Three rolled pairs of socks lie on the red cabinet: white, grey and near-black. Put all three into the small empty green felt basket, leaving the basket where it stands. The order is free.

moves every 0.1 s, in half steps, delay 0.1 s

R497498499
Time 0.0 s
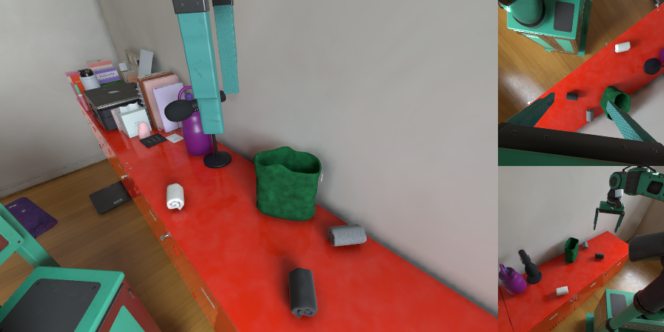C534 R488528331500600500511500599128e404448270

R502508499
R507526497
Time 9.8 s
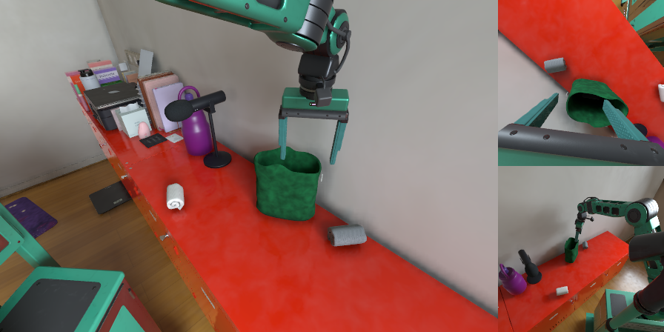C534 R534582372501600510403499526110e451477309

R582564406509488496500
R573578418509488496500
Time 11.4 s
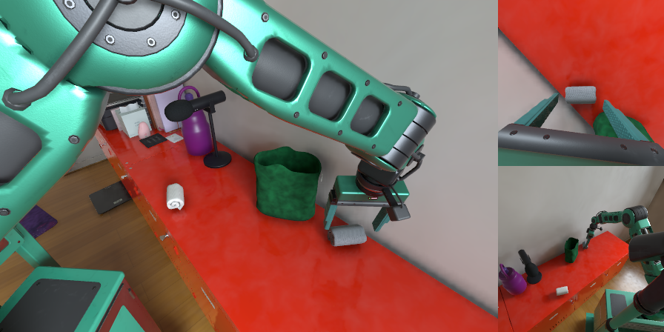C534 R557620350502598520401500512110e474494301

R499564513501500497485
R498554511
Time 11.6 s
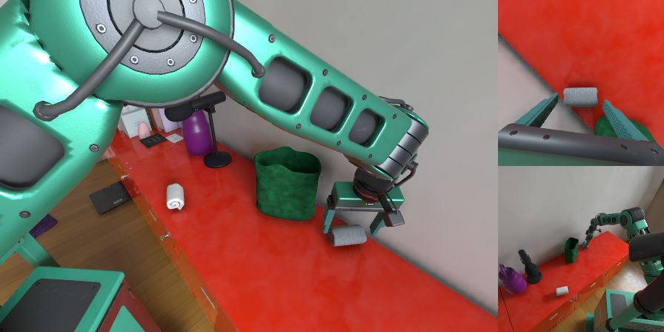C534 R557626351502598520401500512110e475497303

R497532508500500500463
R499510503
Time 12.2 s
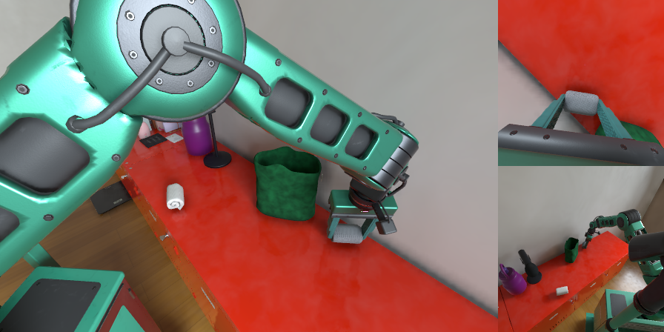C534 R557631353502598520401500512076e477501305

R492404497500500500478
R488382502
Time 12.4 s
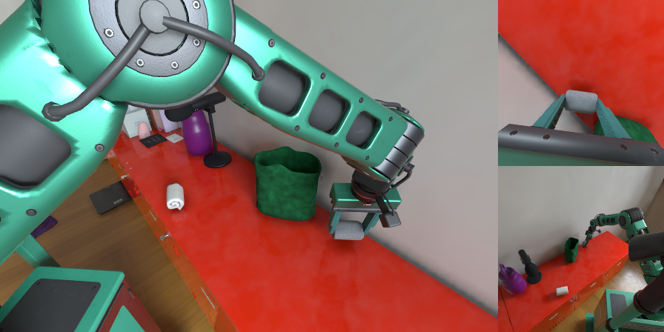C534 R557626352503598521401500512071e475497304

R480374510
R471368520
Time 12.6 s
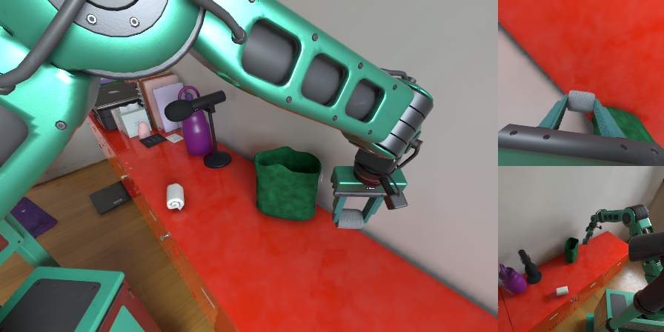C534 R556611352503598521401500512059e472491302

R462376530496502501500
R451390545493508503500
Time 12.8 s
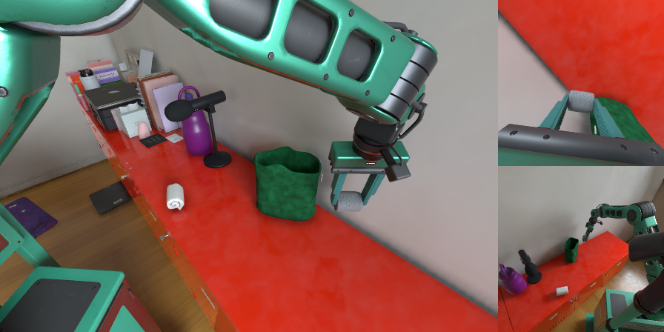C534 R553597355503598521401500512057e466485300

R439402558489512504500
R426422574486514503500
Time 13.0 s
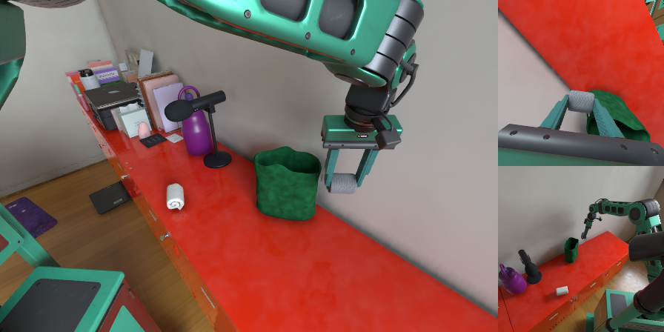C534 R547586360502598518401500515057e461480300

R420444582484514504500
R414468589486514503500
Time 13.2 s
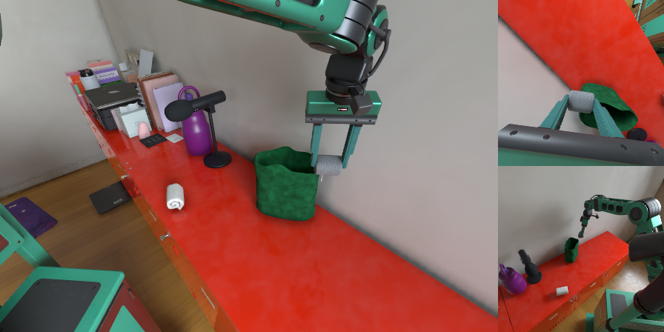C534 R540579368502599513402499521057e456477303

R416482586488514502500
R426494574490510502500
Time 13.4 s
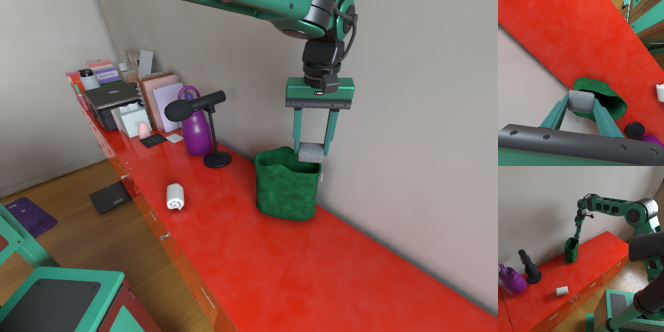C534 R531576377501600508403499526057e451477309

R444500554493506503500
R465502533
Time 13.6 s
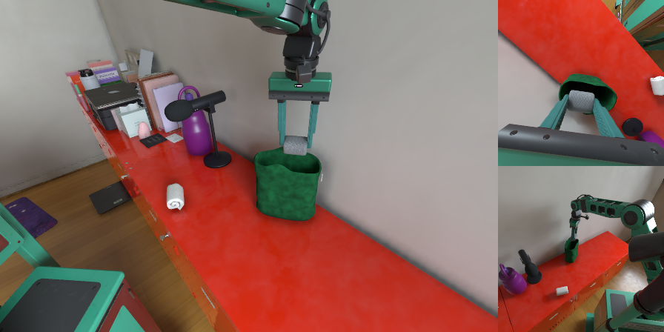C534 R524576384501600504404500529057e448477314

R482500515
R491500505500500500500
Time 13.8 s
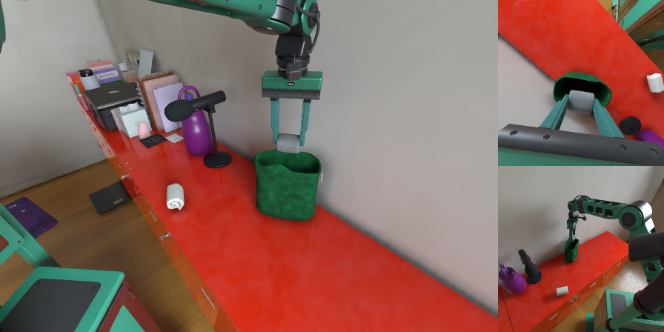C534 R522576387500600503404499530057e447478317

hold
hold
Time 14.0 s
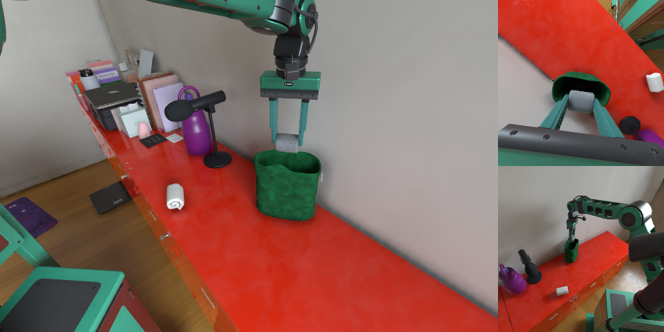C534 R521576388500600503405499530057e446478317

hold
hold
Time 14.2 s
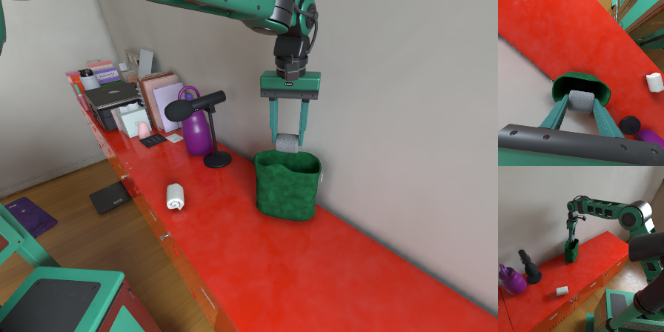C534 R521576387500600503405499530057e446478317

R496520500
R496544500
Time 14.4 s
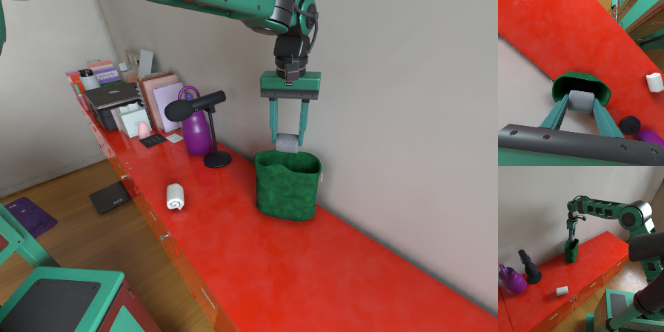C534 R521576388500600503405499530057e446478317

R498574501
R498590501
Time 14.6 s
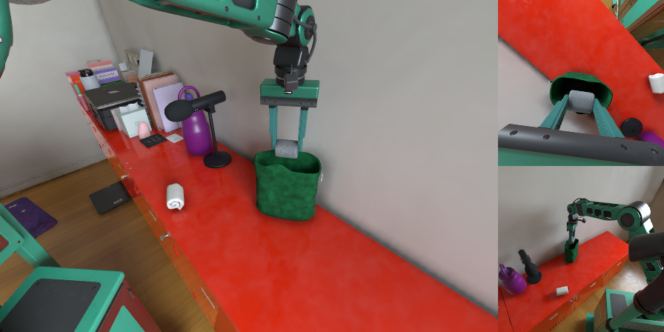C534 R521583387500600503404499530057e447479318

R498598501
R497598499
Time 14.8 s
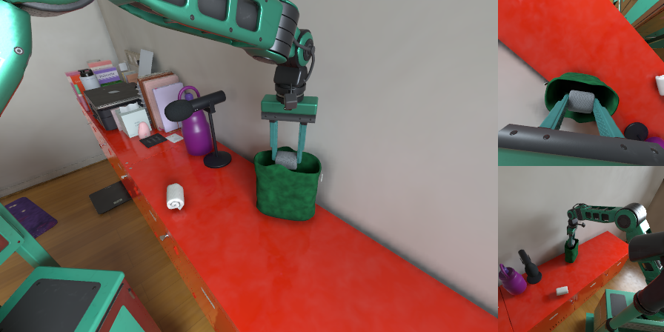C534 R521590388500600503404499530057e448482320

R497594499
R497588499502502499535
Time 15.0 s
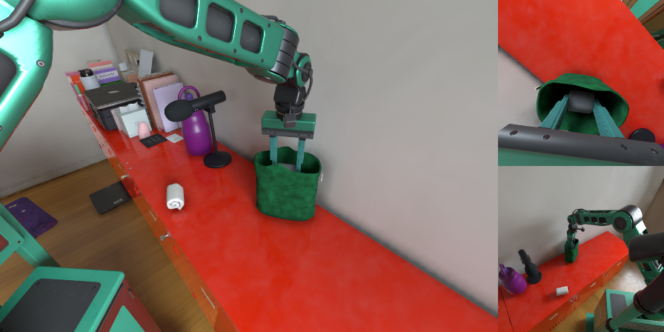C534 R521603387500600503405499530057e450485322

R497564499
R500536500
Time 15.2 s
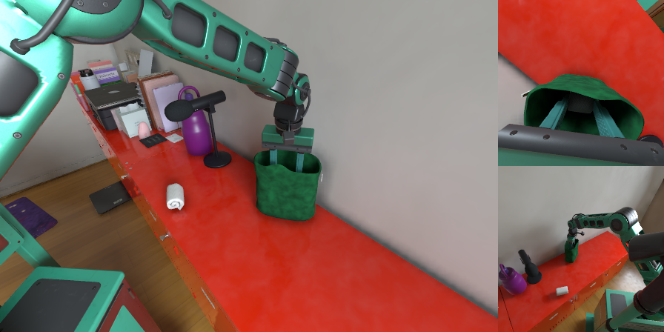C534 R521613387500600504405499530057e452489324

R498518501
hold
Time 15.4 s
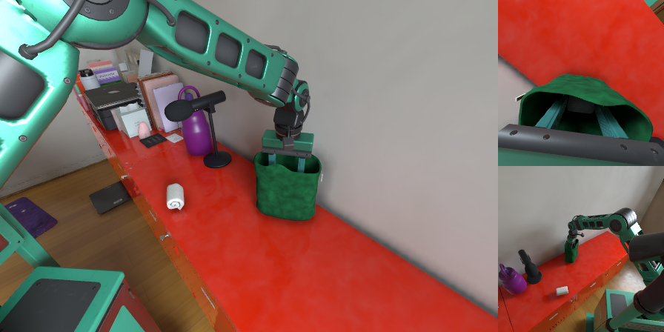C534 R521615387500600504405499530081e453490325

hold
hold
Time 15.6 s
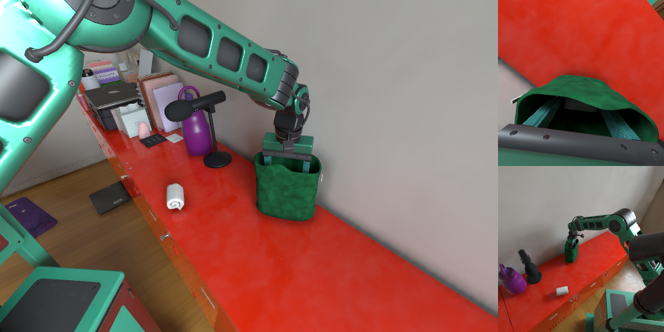C534 R521616387500600504405499530092e454491326

hold
hold
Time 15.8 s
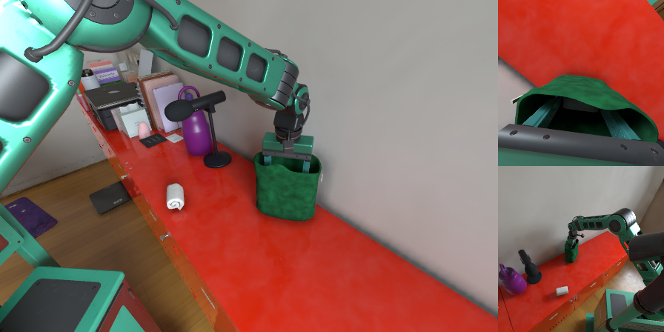C534 R521616387500600504405499530092e454491325

R498478501
R498454501499498498500
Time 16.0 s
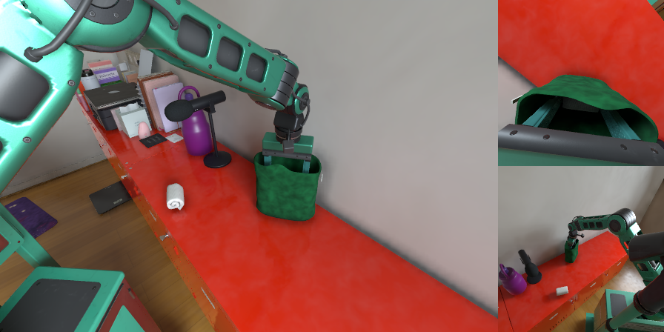C534 R521616387500600504405499530092e454491325

R496422501
R496402501
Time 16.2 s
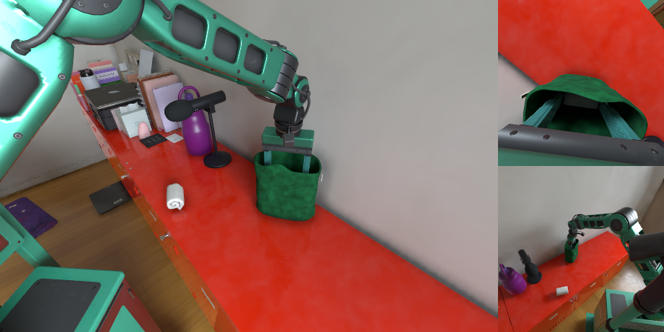C534 R521610387501600504405499530092e452489325

R494388500
R484390502498502501536
